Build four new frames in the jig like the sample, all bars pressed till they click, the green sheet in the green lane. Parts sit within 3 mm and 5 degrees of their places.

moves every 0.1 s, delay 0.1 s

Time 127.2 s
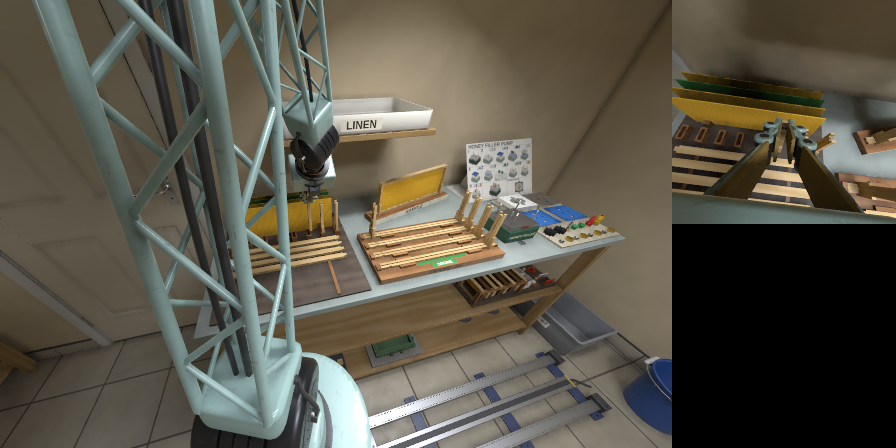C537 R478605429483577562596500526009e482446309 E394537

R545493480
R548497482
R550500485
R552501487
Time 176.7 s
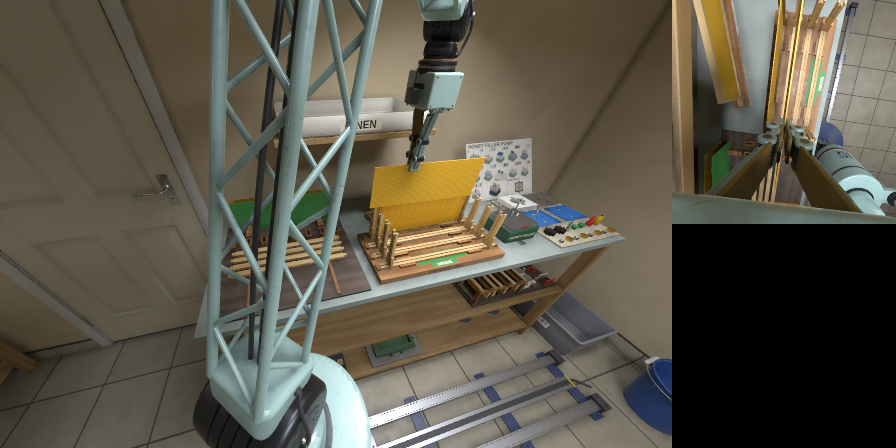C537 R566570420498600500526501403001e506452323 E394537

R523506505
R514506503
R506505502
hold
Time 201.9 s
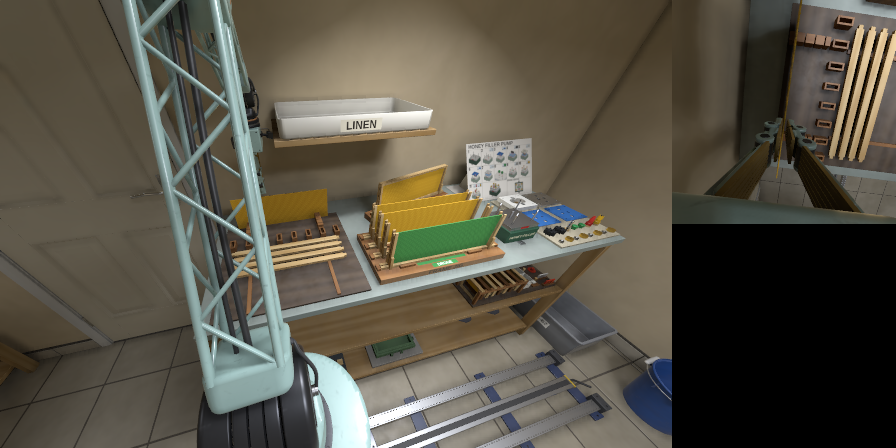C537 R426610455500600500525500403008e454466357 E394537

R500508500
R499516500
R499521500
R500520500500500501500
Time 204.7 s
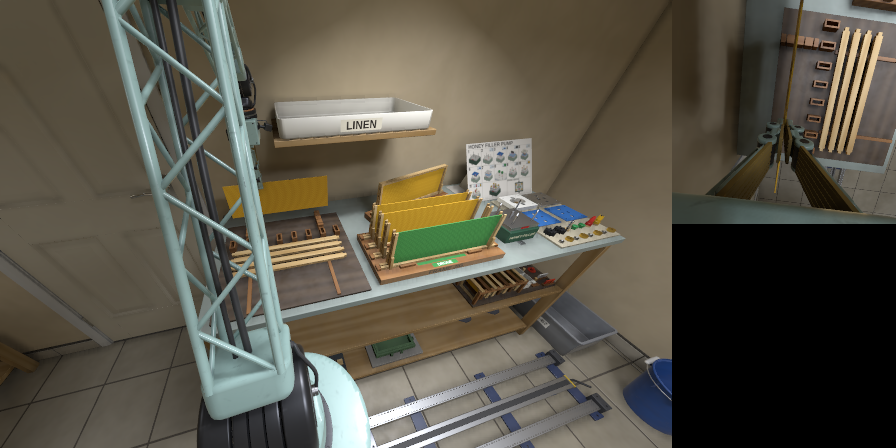C537 R427601448499600501525501403001e456460347 E394537

R510465456
R512466456
R515467456
R519467457
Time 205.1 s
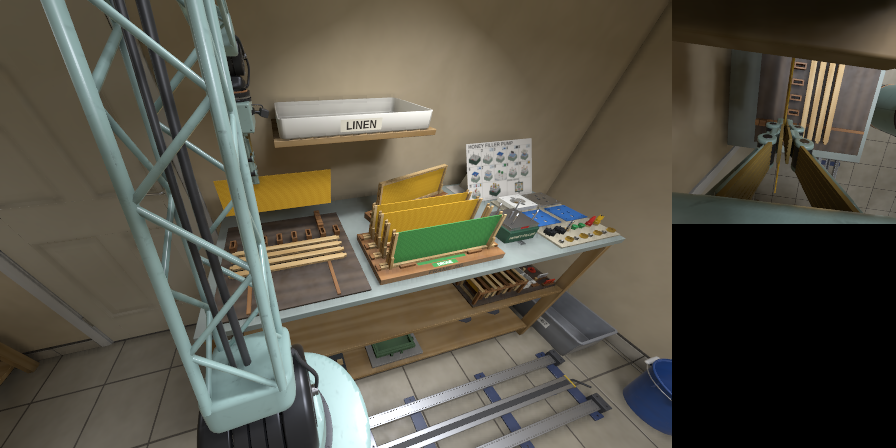C537 R431586430499600502525502403001e462451326 E394537

R522469458
R527471460
R533473464
R541478470
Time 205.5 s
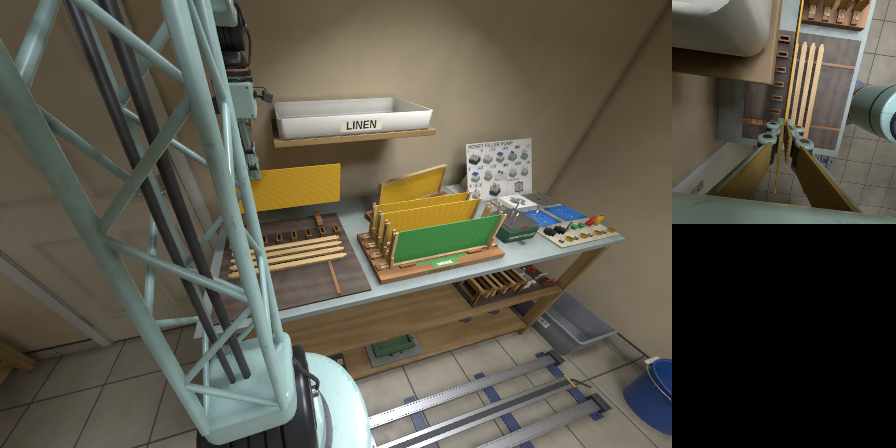C537 R441572411498600502525502403001e469445305 E394537

R548482476
R553488483
R556492490
R557496496
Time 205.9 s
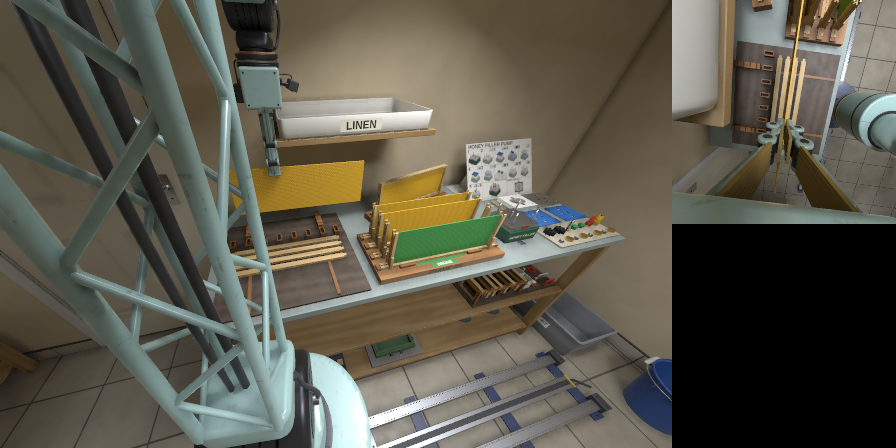C537 R461565402497600501525502403001e475443291 E394537

R557499499
R558501501
R558502503
R558503505
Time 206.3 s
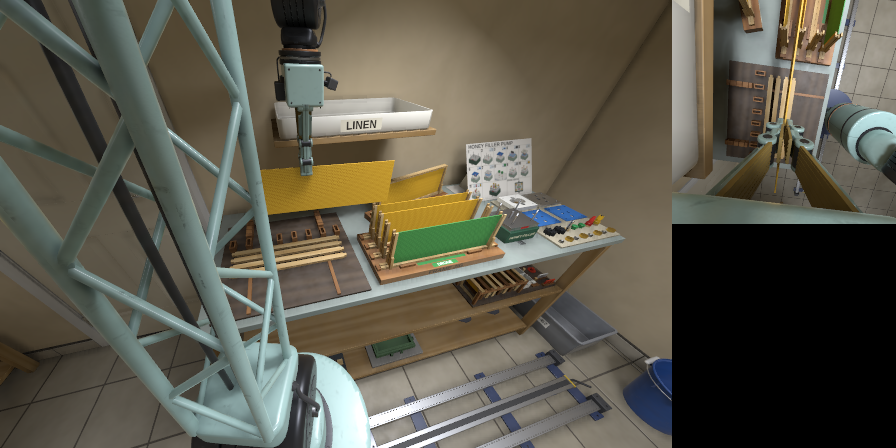C537 R484565402497600500525501403001e478443289 E394537

R558503505
R558504505
R558504505
R558504506
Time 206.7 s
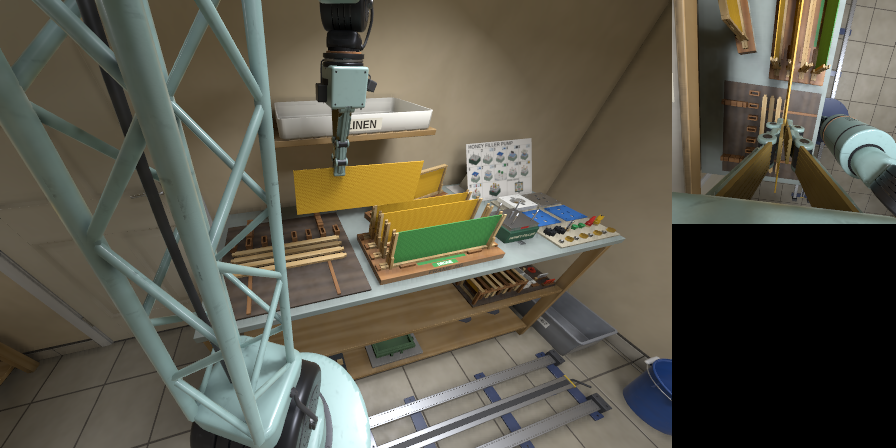C537 R508566403497600500525501403001e481443294 E394537

R559503505
R559503504
R558504504
R558503504
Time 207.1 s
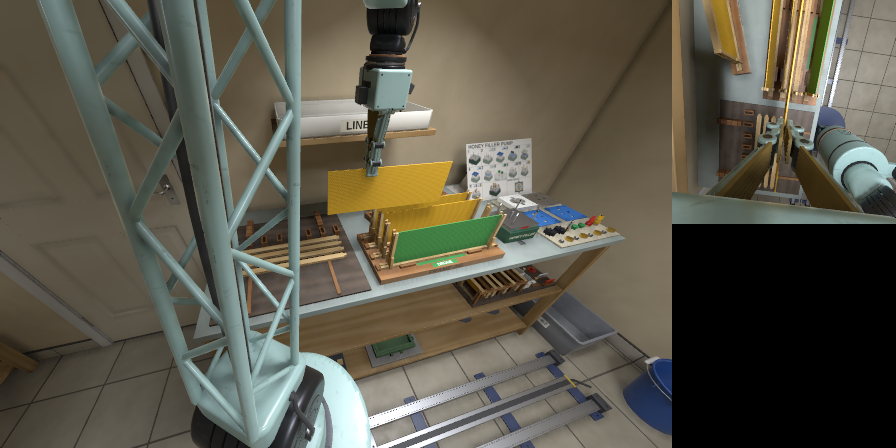C537 R531567405497600500525501403001e488445302 E394537

R558504504
R558504504500500497500
R558505504
R555505504
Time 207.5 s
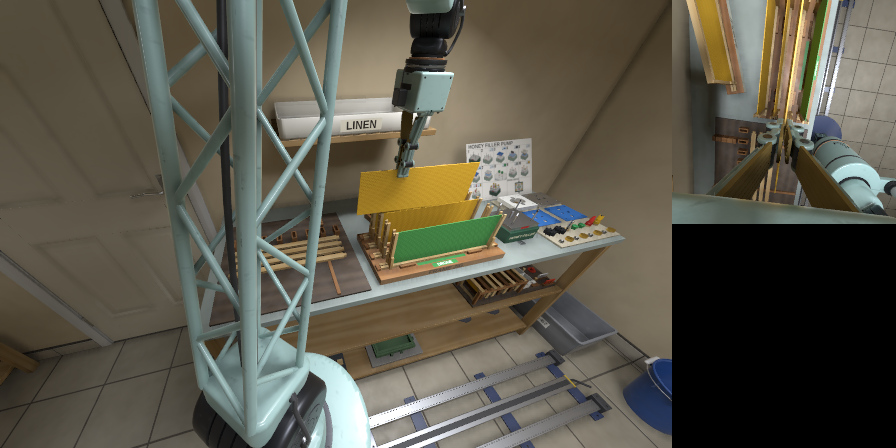C537 R555569407498600500525501403001e497447310 E394537

R549505503
R540505503
R531506502
R521507501
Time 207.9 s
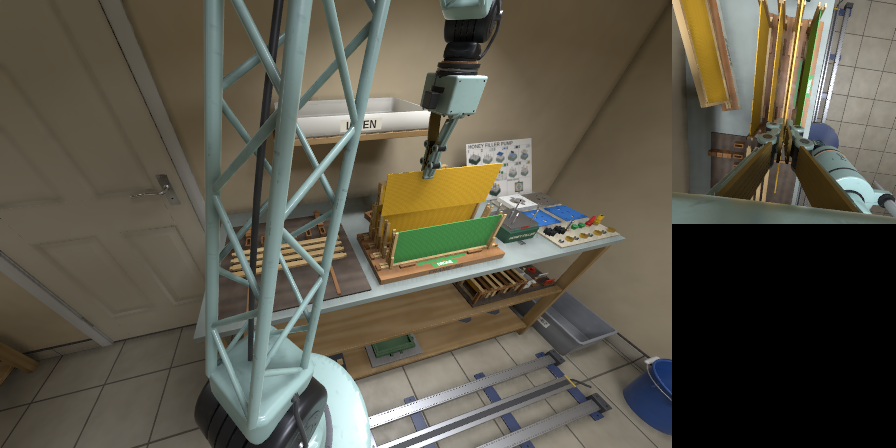C537 R573570408498600500525501403001e507450317 E394537

R513506501
R507504501
hold
hold
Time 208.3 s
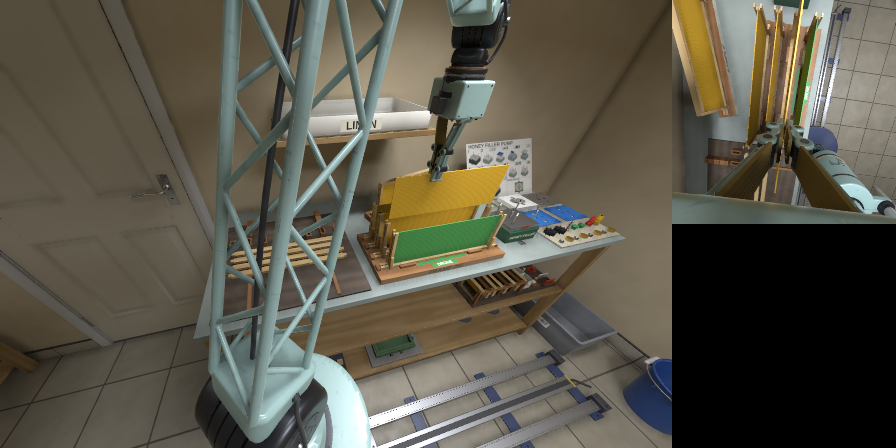C537 R578573408499600500525500403001e510452319 E394537

hold
hold
R500501500
R500502500
R500504500
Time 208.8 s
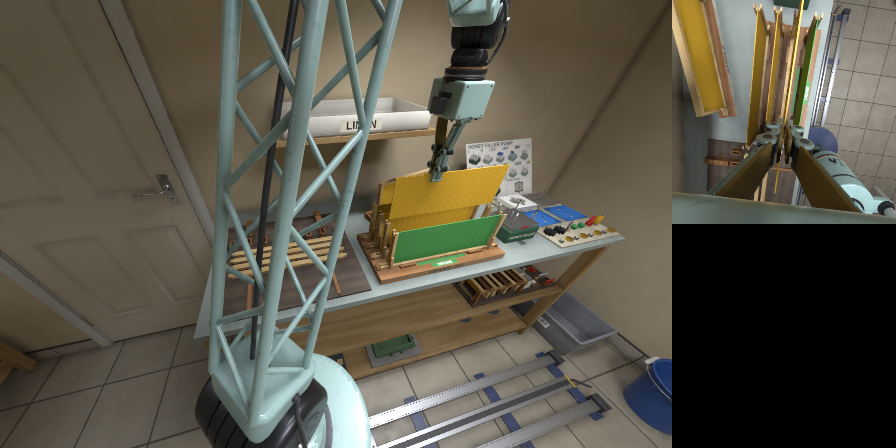C537 R578573408500600500525500403001e510452319 E394537

R500505500
R500507500
R500507500
R500507500
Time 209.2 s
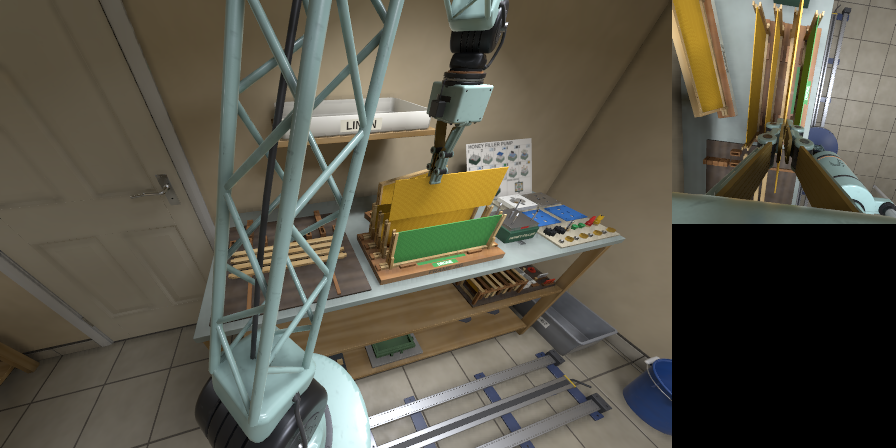C537 R578575408500600500525500403001e510452320 E394537

R500507500
R500507500
R500507500
R500504500
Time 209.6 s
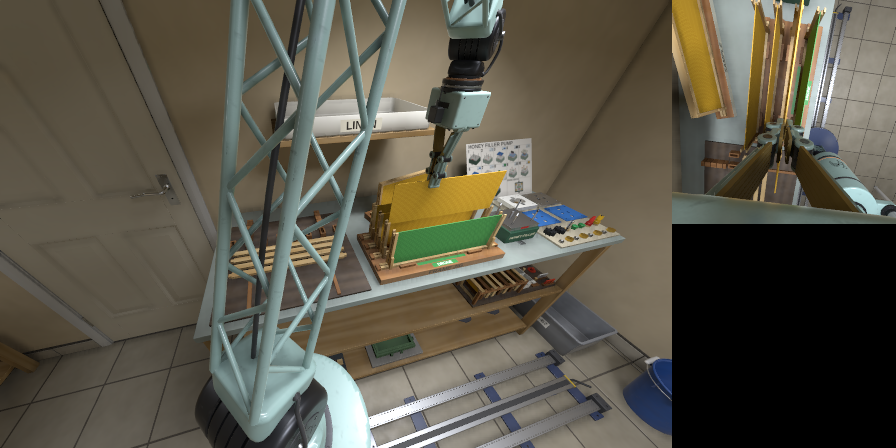C537 R578578408500600500525500403001e511452320 E394537

hold
hold
R500505500
R500513500
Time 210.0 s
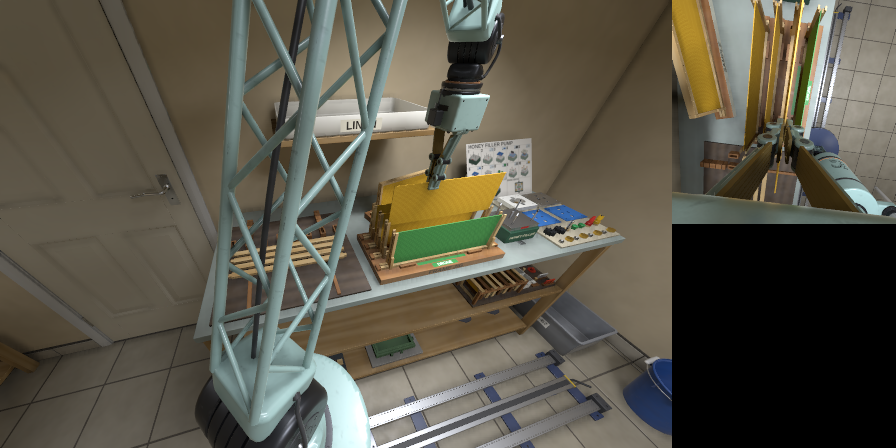C537 R578579408500600500525500403001e511452321 E394537

R500521500
R500526500
R500530500
R500533500
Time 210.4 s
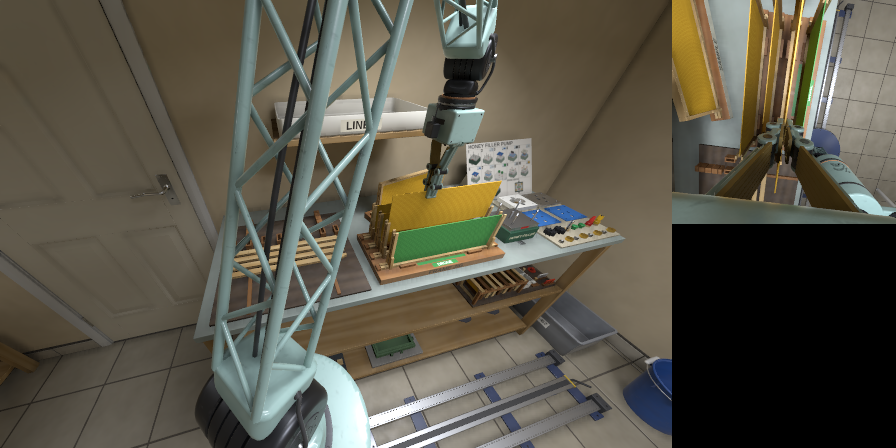C537 R578589409500600500525500403001e513453323 E394537

R500534500
R500533500
R500530500
R499526499
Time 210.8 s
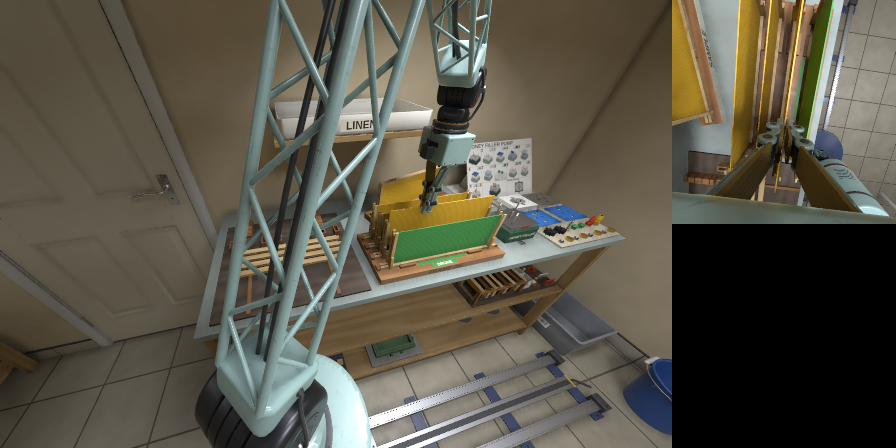C537 R578601409500600500525500403001e517456328 E394537

R500521500501500499500
R500517500
R500511500
R500508500
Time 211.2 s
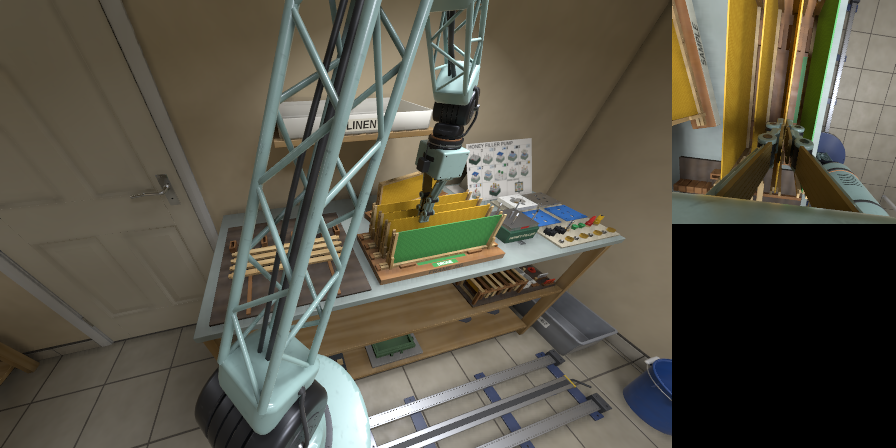C537 R578612408500600500525500403001e519458332 E394537

hold
hold
hold
R500501500500500500510
R500501500500500500508
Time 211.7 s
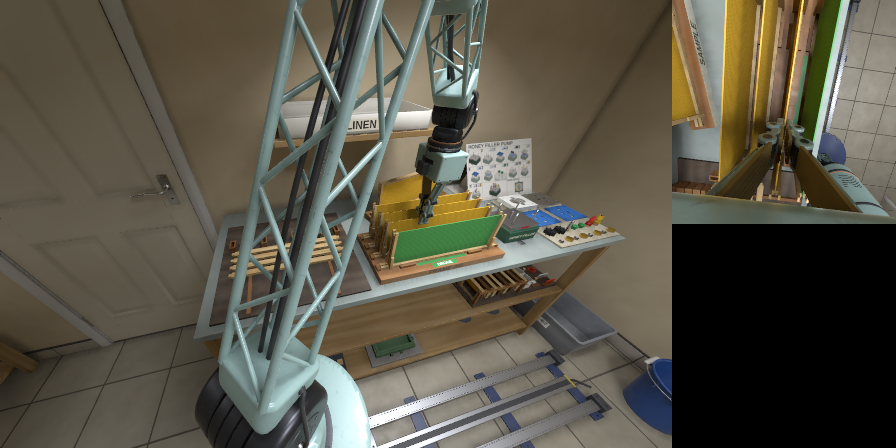C537 R578613408500600500525500403001e520459332 E394537

hold
hold
hold
hold
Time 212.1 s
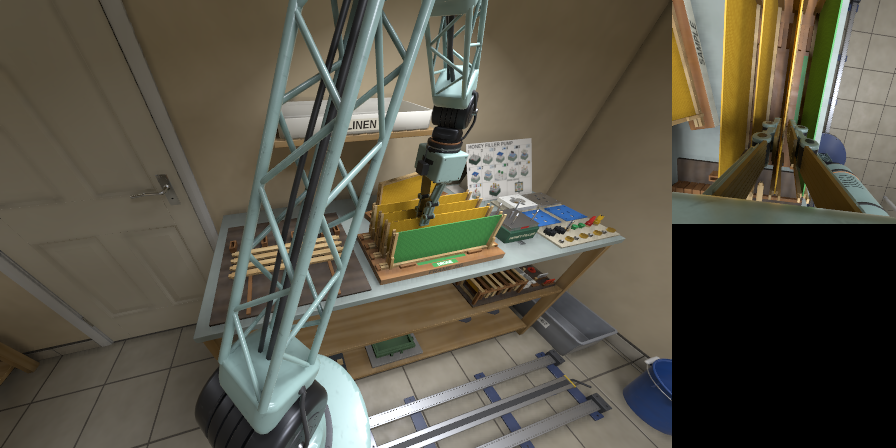C537 R578613408500600500525500403014e520459332 E394537

hold
hold
R500489500
R499479500
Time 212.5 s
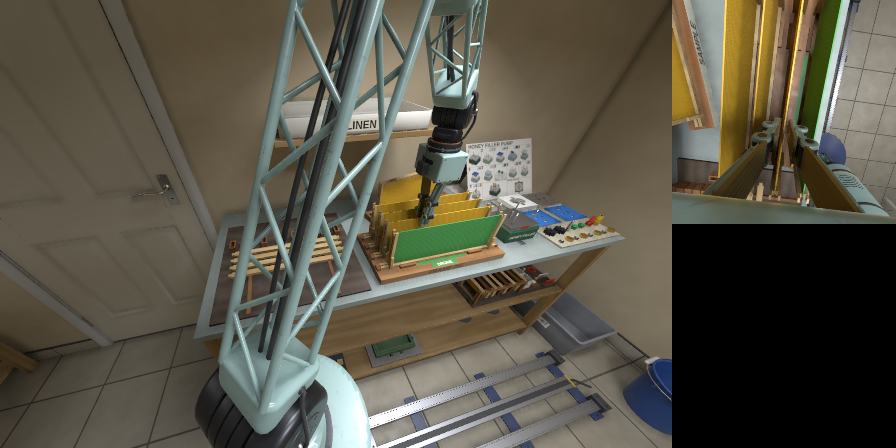C537 R578613408500600500525500403014e520459332 E394537

R496474499
R491478499500500500510
R477483497
R463487495
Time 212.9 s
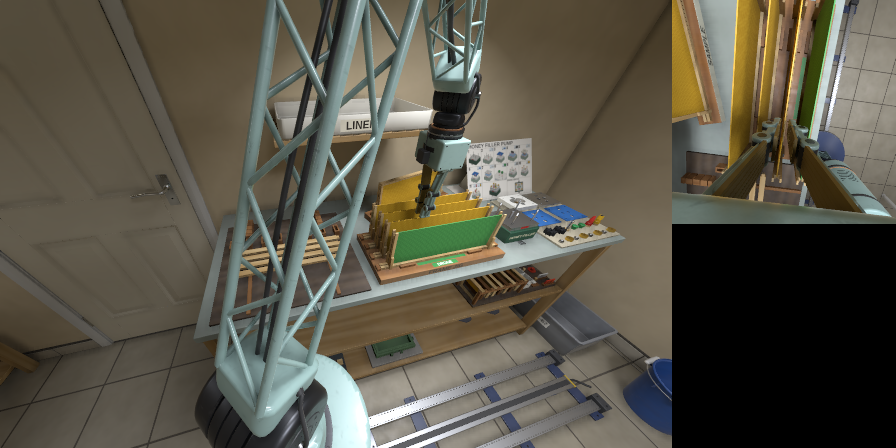C537 R575603408500600501525501403019e516456328 E394537

R451491494
R447495493
R445499492
R446504492
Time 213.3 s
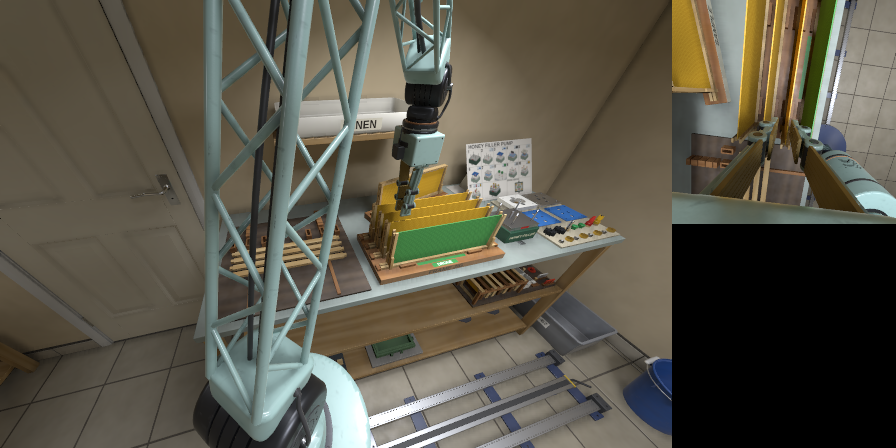C537 R555600405502600501525501403024e505451321 E394537

R447511492
R448517493
R449522494
R451525494
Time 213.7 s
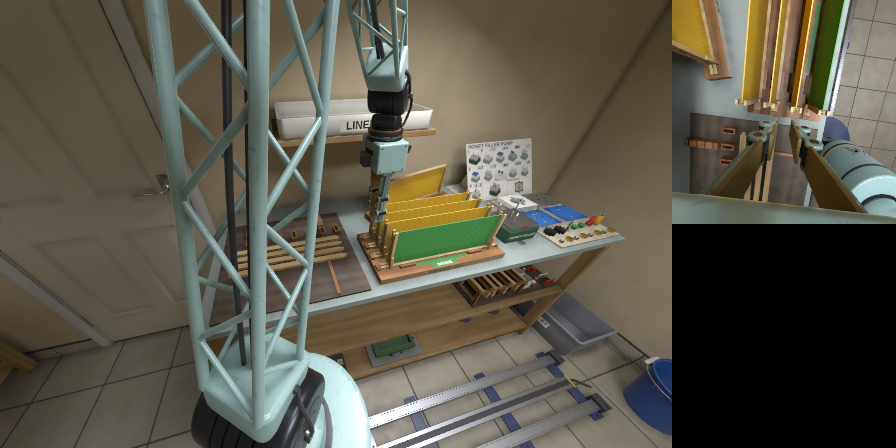C537 R536604403502600501525500403024e495448316 E394537

R453529494
R454531494
R454532494
R455532494
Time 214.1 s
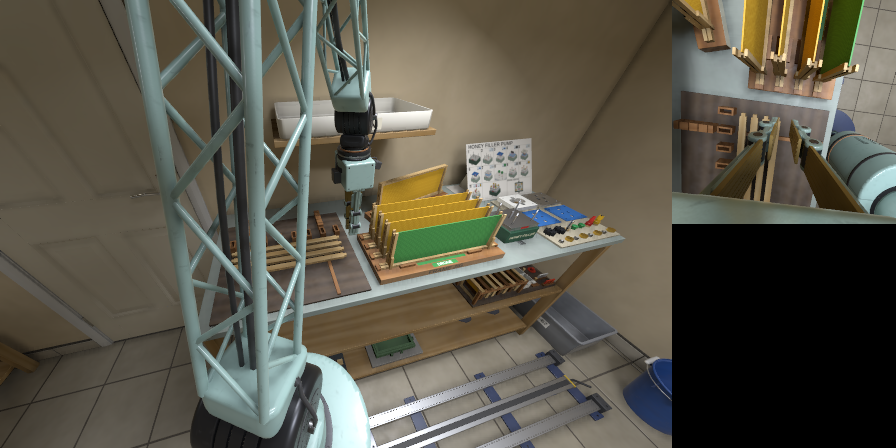C537 R514617400502600500525500403024e490448319 E394537

R455532494
R456532495
R459531495
R464528495
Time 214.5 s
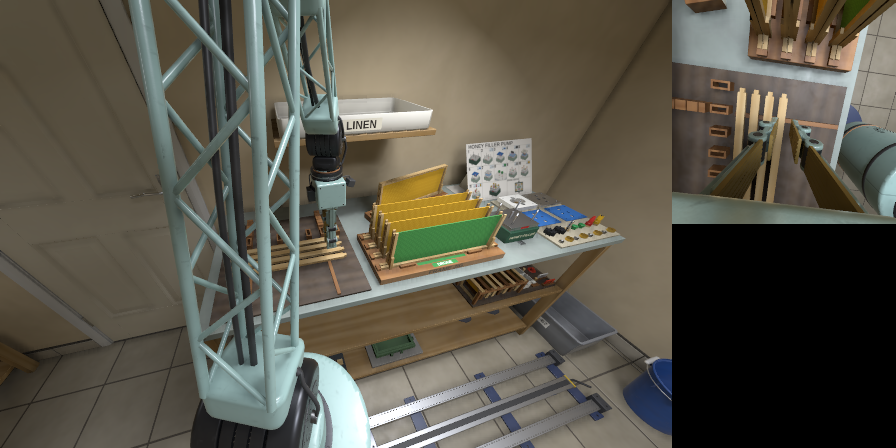C537 R498628398502600500525500403024e485450326 E394537

R471524496
R479520497
R487515498
R493511499
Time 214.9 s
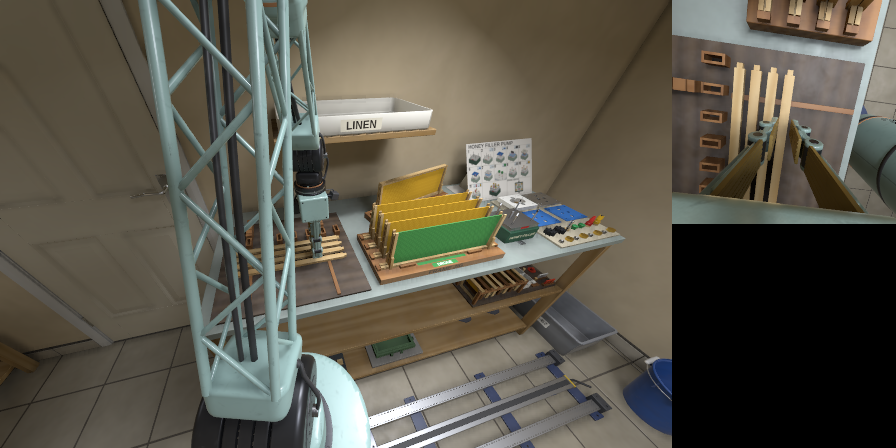C537 R485639396502600500525500403024e480453334 E394537

R497506500
hold
R500500500
hold
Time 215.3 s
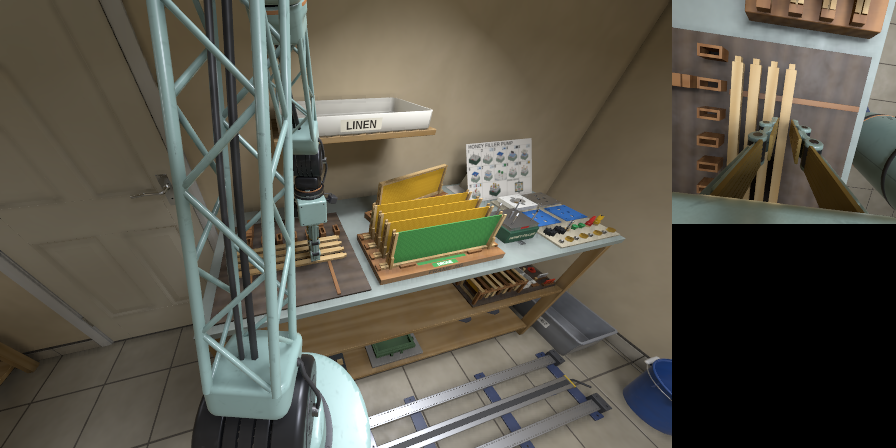C537 R483642396500600500525500403024e480454337 E394537

hold
hold
hold
R500505500
R501510500
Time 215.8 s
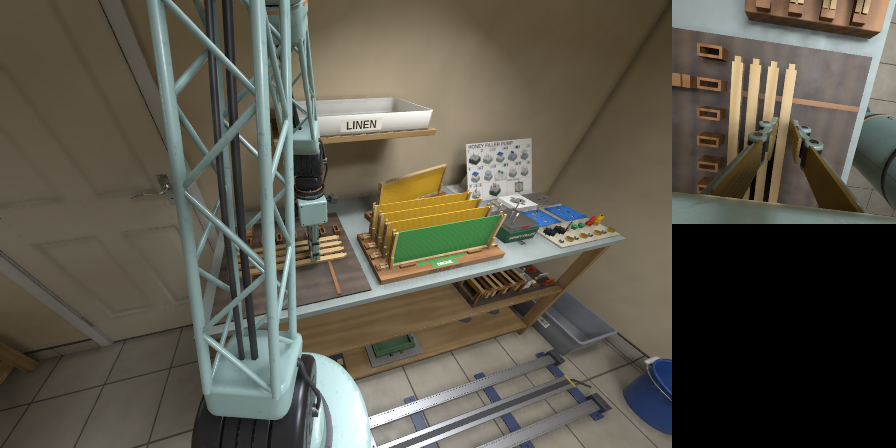C537 R483642396500600501525501403024e480454337 E394537

R501513500
R500512500
R500510500
R500507500
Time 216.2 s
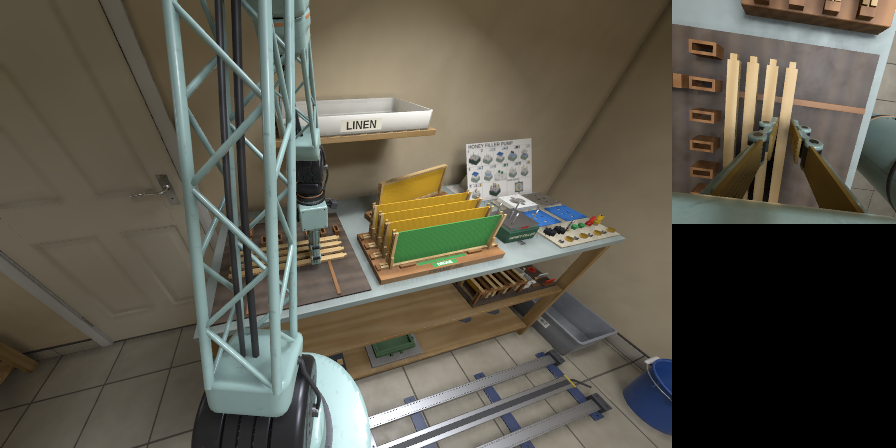C537 R484646396500600500525500403024e481456342 E394537

R500504499500500500486
hold
hold
hold
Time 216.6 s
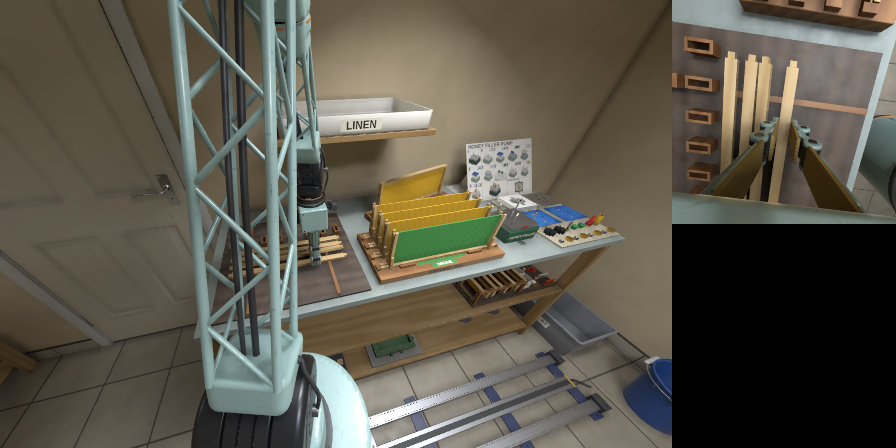C537 R484648396500600500525500403020e481457344 E394537

R500499500
R500491500
R500484500
R500486500
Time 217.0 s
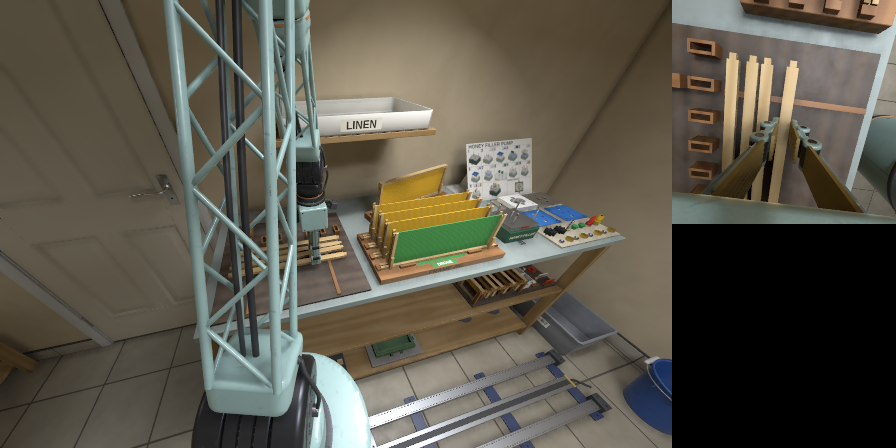C537 R484646395500600500525500403020e481457342 E394537

hold
R500500501
hold
R501498500
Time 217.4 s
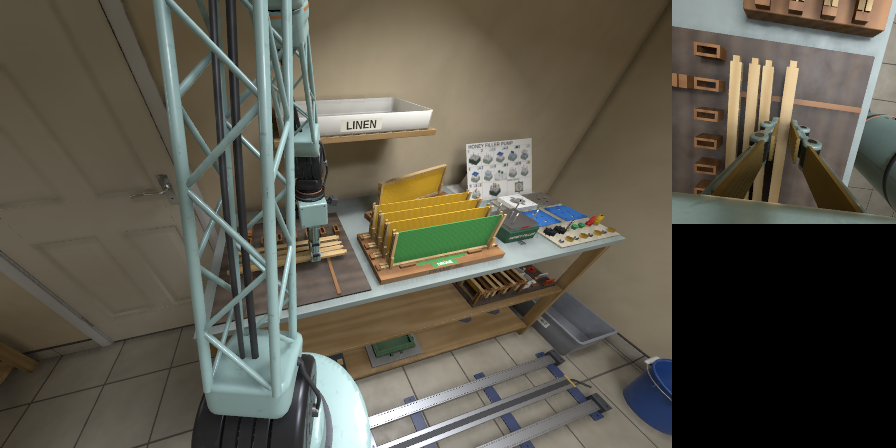C537 R484643396500600500525500403020e480455339 E394537

R505490501
R511479503
R518466506
R522458508
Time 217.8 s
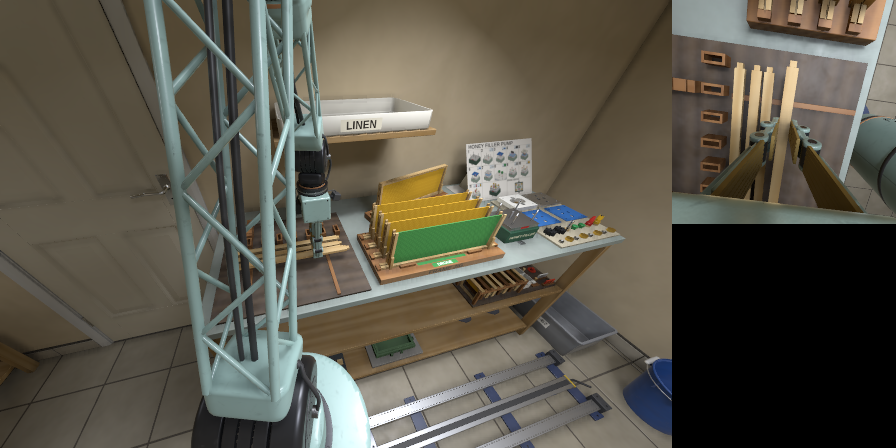C537 R487637396500600501526501403020e481453335 E394537

R525453509
R527452509
R529453510
R531455511
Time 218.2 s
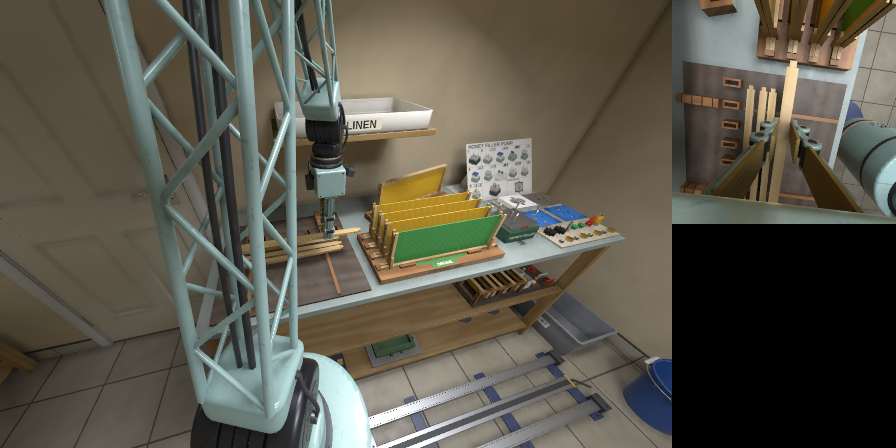C537 R496620400499600501526501403020e484449320 E394537

R535459512
R539462513
R544469515
R547476516
